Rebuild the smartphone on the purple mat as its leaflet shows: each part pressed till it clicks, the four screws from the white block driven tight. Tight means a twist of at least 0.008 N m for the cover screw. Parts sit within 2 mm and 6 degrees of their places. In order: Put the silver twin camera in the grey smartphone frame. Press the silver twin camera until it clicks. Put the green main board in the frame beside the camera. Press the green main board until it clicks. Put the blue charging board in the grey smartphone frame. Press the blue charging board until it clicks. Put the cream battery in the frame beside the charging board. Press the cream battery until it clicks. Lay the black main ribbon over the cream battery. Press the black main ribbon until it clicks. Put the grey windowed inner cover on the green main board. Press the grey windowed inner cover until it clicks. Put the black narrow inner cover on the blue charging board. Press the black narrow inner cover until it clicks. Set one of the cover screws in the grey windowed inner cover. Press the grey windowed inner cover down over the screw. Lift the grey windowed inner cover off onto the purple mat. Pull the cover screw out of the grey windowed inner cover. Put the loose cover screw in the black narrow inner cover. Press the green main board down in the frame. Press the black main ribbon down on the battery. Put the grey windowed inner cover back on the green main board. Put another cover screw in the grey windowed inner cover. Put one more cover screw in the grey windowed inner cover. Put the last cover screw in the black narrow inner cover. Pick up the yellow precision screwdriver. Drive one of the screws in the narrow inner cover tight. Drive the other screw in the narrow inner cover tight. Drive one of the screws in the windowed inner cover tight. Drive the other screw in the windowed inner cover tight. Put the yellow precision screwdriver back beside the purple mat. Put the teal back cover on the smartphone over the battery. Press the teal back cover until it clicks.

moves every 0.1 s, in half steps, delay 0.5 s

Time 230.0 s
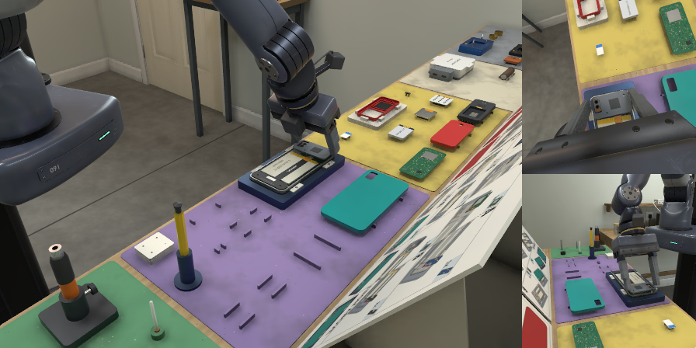C534 R525604435529588538580500440071e462482415

R494486500500494500500
R488484502500482500500
R475478502500460500500
R463474504500440500500
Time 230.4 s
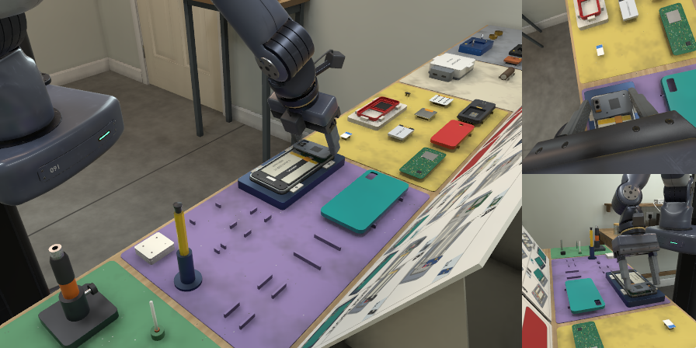C534 R525603435529588538580500440071e461482415

R456474500500426500500
R451476493501418502500
R453480486501414502500
R454482482500412500500
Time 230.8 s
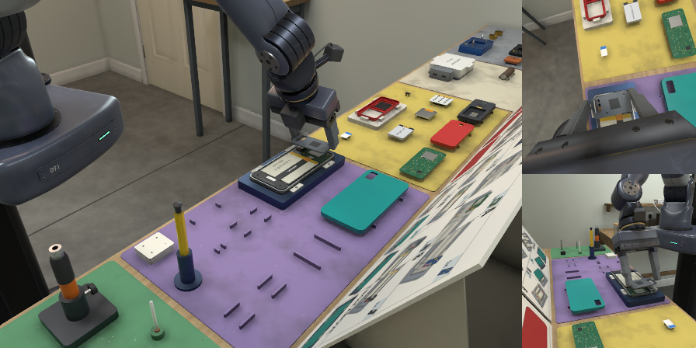C534 R524601435526588540584500445071e460480414

R454486475500412500500
R456488470501414502500
R461490465501412502500
R463492459500412500500
